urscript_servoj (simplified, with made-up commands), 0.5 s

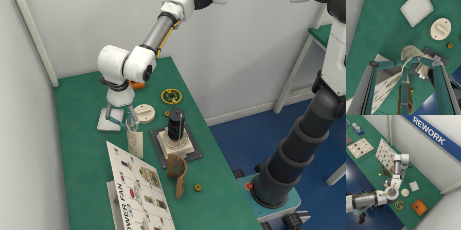R joints 78 31 -92 79 81 -80 -133, 667 -176 188, 0 0 -100, -100 -4 0, 16, tips 0 -3 197, 16 13 200, -15 13 199. Torso joints 533. Base. Camera 701 428 979, -20 -60 -78, -96 29 3
servoj([1.3632, 0.5360, -1.6136, 1.3741, 1.4149, -1.3912, -2.3288])
rq_move(232)
set_thumb([0.000, -0.003, 0.197])
set_index([0.016, 0.013, 0.200])
set_middle([-0.015, 0.013, 0.199])
set_torso([0.533])
set_base([0.000, 0.000, 0.0000])

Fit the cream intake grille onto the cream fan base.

servoj([1.3938, 0.6017, -1.6313, 1.5330, 1.4380, -1.4174, -2.2391])
rq_move(234)
set_thumb([0.000, 0.005, 0.193])
set_index([0.016, 0.009, 0.199])
set_middle([-0.015, 0.009, 0.198])
